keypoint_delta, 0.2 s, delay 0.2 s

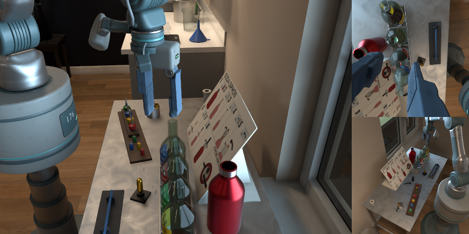R -57 328 614, 0 100 1, -94 0 33, 45. Base. Camera 707, -1 50 87, 100 1 0

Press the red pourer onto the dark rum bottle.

R465507612491501485507500516 B500500500
